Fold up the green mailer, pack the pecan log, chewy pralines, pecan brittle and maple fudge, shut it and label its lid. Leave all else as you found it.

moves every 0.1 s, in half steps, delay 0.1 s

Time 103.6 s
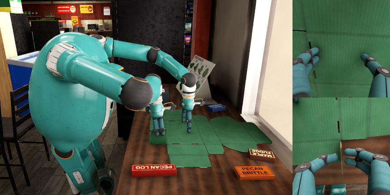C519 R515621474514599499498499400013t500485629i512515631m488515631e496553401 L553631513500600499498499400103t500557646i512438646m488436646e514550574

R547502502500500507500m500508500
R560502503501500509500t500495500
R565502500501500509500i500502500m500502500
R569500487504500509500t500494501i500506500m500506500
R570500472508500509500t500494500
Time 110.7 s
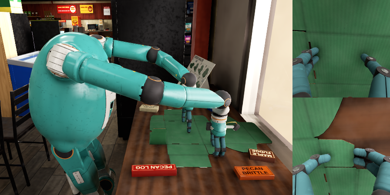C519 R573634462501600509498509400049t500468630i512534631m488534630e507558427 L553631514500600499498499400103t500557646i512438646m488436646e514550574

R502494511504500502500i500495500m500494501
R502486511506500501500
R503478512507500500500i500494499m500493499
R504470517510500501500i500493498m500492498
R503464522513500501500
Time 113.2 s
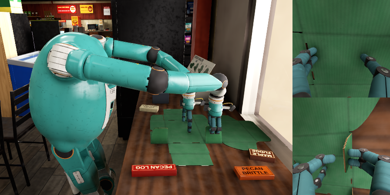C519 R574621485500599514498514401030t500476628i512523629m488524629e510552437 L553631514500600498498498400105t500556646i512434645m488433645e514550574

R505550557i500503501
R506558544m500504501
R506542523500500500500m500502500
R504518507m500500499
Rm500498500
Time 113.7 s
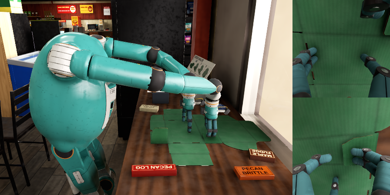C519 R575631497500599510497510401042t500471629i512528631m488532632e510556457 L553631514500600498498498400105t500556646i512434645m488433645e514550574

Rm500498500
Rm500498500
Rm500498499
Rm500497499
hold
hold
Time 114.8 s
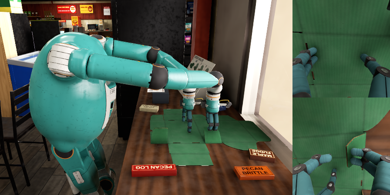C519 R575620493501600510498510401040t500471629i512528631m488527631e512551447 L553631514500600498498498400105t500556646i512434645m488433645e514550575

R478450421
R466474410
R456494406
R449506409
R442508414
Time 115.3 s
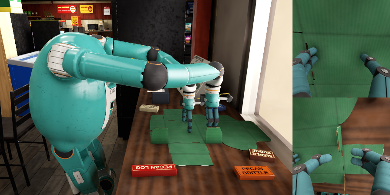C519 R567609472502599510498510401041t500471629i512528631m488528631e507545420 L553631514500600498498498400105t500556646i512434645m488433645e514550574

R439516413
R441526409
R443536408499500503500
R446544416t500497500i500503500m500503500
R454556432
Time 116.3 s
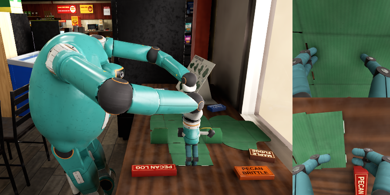C519 R541629437501599510497510401046t500468629i512531631m488531631e483550387 L553631514500600498498498400105t500556646i512434645m488433645e514550575

hold
hold
hold
R510504508498496501500
R514504514
R513514513501496502500
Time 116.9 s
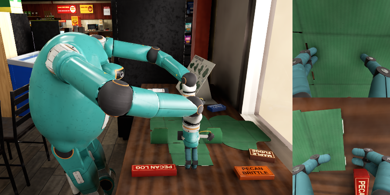C519 R541631437501600510498510400046t500468629i512531631m488531631e484551388 L553631514500600498498498400105t500556646i512434645m488433645e514550574

R507524507
R503524505500500500500
R503516505
R503510508
R502510513
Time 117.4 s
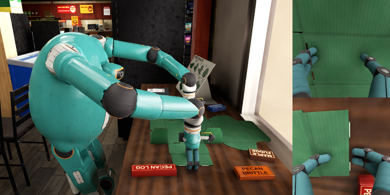C519 R543634440501600510500510400046t500468629i512531630m488531630e486554390 L553631514500600498498498400105t500556646i512434645m488433645e514550574

R501510516
R503510515
hold
R502510506
hold
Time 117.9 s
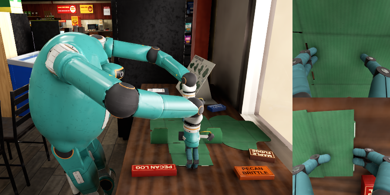C519 R543634442501600509499509400047t500468629i512532630m488532630e487554391 L553631514500600498498498400105t500556646i512434645m488433645e514550574

Rm500498502
R502508506i500498501
R501500509
R501492509506500501500i500498501
R501484509507500500500m500496500
R502476511507500500500i500496500m500494499
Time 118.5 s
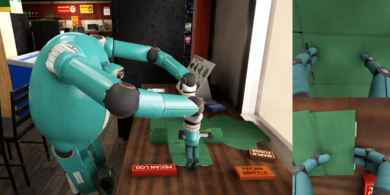C519 R543633443501599510500510401049t500468629i512534632m488535632e487554391 L553631514500600498498498400105t500556646i512434645m488433645e514550575

R502468513510500501500i500495499
R502464518511500502500i500494499m500492498 L495536496
R501462526511500502500i500493498
R501464533513500501500m500491497
R502470535512498499500i500492498m500490497
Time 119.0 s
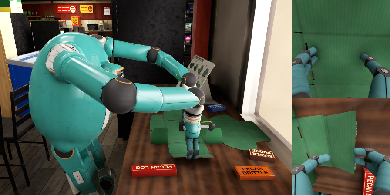C519 R543623445501599517499517401050t500468629i512534632m488535632e485550389 L553631514500600498498498400105t500556646i512434645m488433645e514550575

R501482531512498499500i500491497m500490496
R502508499511500502500m500490497 L495538496
R503536464511500502500m500491498
R500556454
R501560463
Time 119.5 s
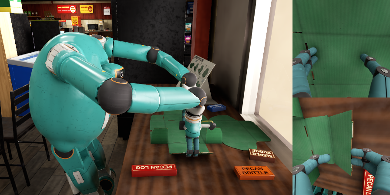C519 R543623443500597525500525403043t500468629i512527629m488527629e483550387 L553631514500600498498498400105t500556646i512434645m488433645e514550574

R502550477i500501501m500498500
R502536492i500504502m500501501
R503522505i500505502m500505502
R503512512t500503500i500501501m500503502
R505504518t500501500i500498499m500500501
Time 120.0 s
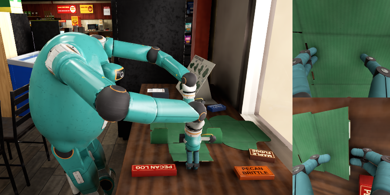C519 R542632441500597526500526403043t500468629i512529631m488527630e481555387 L553631514500600498498498400105t500556646i512434645m488433645e514550574

R505502521t500501500i500496500m500498500
R503494522503500501500t500504499i500498499
R503486519507500500500t500510497i500495498m500494498
R503482512510500501500t500506500i500496500m500496500
R503486505510500501500i500496501m500495501
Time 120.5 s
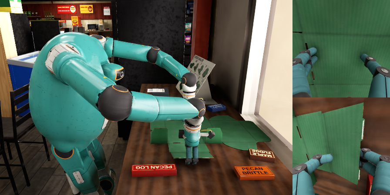C519 R542630446501596529500529404033t500475628i512525629m488524630e483555388 L553631514500600498498498400105t500556646i512434645m488433645e514550574

R503488501510500501500t500501502i500496501m500497501
R504488499510500501500i500495500m500501500
R504490499508500502500t500503500i500495500
R504492499506500501500t500504500i500501500
R503494498506500501500t500504500i500501500
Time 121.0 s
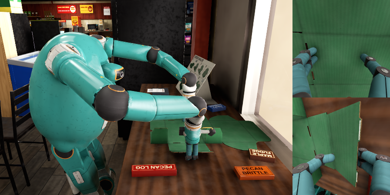C519 R542626447500593536500536407027t500478630i512520631m488523631e481554386 L553631514500600498498498400105t500556646i512434645m488433645e514550574

R503496498t500504500
R502496496503500501500t500503500
R503496498t500503500
R503496501
R505492504t500502500
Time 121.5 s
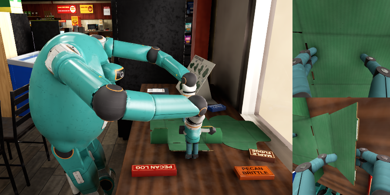C519 R542624447500592539500539408023t500483630i512522631m488524631e480554385 L553631514500600498498498400105t500556646i512434645m488433645e514550574

R504488509498500501500t500502500
R504482517494500502500
R504466538481500501500t500502500
R504452560469500501500
R505454569465500502500
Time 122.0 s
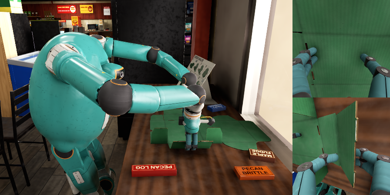C519 R542617452501596530500530404021t500486630i512523631m488524631e483551387 L553631514500600498498498400105t500556646i512434645m488433645e514550575

R504464567462500501500t500501500
R505478557460500501500t500501500
R504494548460500501500
R503522534467500501500t500499498i500497498m500497499
R503544519474500501500t500504495i500492496m500493497
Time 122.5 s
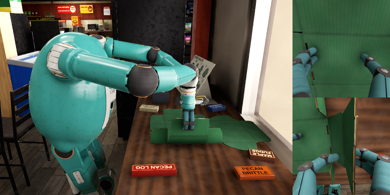C519 R542610467501600495500495400020t500487630i512523631m488524631e500544405 L553631514500600498498498400105t500556646i512434645m488433645e514550574

R504536507484500501500t500510492i500487494m500488495
Rt500515490i500484493m500485493
R504504499
Rt500508497i500491497m500491497
Rt500506499i500493498m500494499
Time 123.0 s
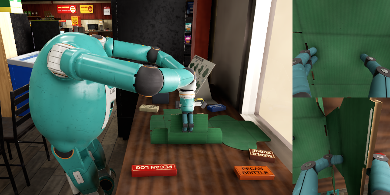C519 R542615468501599485500485401000t500496623i512513626m488513626e504546413 L553631514500600498498498400105t500556646i512434645m488433645e514550574

R503500501503500501500t500503500i500495499m500496500
R503486498513500501500t500500499i500498499m500499499
R503466493524500500500t500499499i500500499m500501499
R504452481532500500500t500498498i500502498m500502498
R503448476534500501500t500502499i500498499m500498499
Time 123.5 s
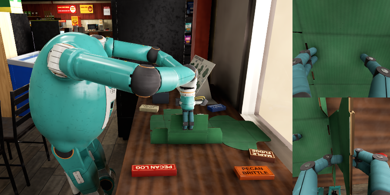C519 R542610467501600498500498400001t500495624i512513628m488514627e502545408 L553631514500600498498498400105t500556646i512434645m488433645e514550574

R503440483534500501500t500501499i500499499m500499499
R504436495532500500500t500496500i500504500m500504500
R504458499520500501500t500478504i500517502m500517502
Rt500473506i500523504m500521506
Rt500480505i500516503m500514504
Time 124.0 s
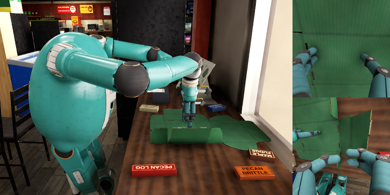C519 R542596465501598522500522402022t500484626i512522628m488522628e493541396 L553631514500600498498498400105t500556646i512434645m488433645e514550574

R506504498t500490503i500505501m500504501
R504506492i500495500m500494499
R504512459507500500500t500507500i500487500m500489499
R505522425517500500500t500509500m500490500
R503534408522500500500t500506500i500495500m500495500
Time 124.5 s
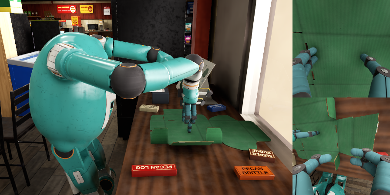C519 R542597460500597525500525403036t500472630i512525631m488525630e491541393 L553631514500600498498498400105t500556646i512434645m488433645e514550574

R503544411522500500500t500502500i500497500m500497500
R503554426522500500500t500501500
R504562445522500500500t500502500i500497500m500498500
R505560475516500502500t500503500e483526492
R505552504507500500500t500503498i500496499m500496499
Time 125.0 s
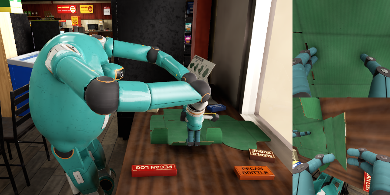C519 R542610442500590545500545410026t500477630i512520630m488520630e477547382 L553631514500600498498498400105t500556646i512434645m488433645e514550574

R504540524t500502500i500497500m500497500
R502532525t500504498i500496499m500496499
R503520515t500512494i500491496m500491496
R503510505501500502500t500501500i500499500m500499500
Rt500505498i500496498m500495498
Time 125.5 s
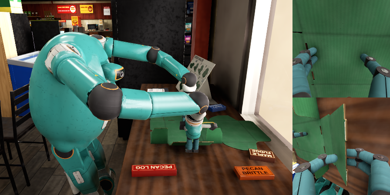C519 R542618447501589546500546411010t500486626i512513628m488513628e478552383 L553631514500600498498498400105t500556646i512434645m488433645e514550574

Rt500499504i500499503m500499503
Rt500502502i500497502m500498502
Rt500502502i500497502m500497502
Rt500504501i500496501m500496501
Rt500504500i500495500m500495500
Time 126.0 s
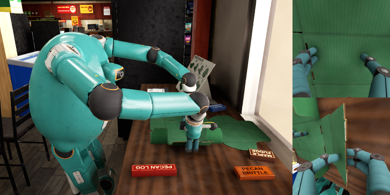C519 R542618447500588547500547412006t500487629i512510631m488511630e478552384 L553631514500600498498498400105t500556646i512434645m488433645e514550574

Rt500504500i500495500m500495500
Rt500503498i500497498m500497498
Rt500510493i500491494m500491494
Rt500517486i500486489m500486489
Rt500519485i500484489m500485489
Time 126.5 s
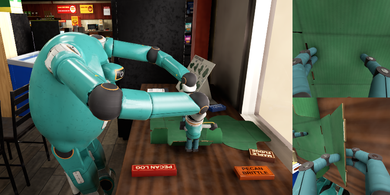C519 R542618447500588547500547412001t500489629i512507631m488507630e478552384 L553631514500600498498498400105t500556646i512434645m488433645e514550574

Rt500520485i500484490m500484490
hold
Rt500520484
hold
hold
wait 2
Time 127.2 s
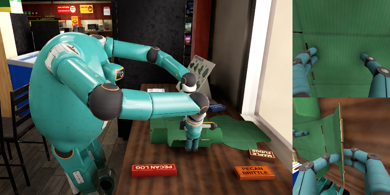C519 R542618447500588548500548412000t500490630i512506630m488506630e478553384 L553631514500600498498498400106t500556646i512434645m488433645e514550574

hold
L493506497
R503504491 L494480499t500509499i500502501m500503501
R503500483 L500474500503498501500t500506499i500500501m500500501
R499498481 L502484506502496499500t500505500i500498501m500498501
R497504488 Lt500503500
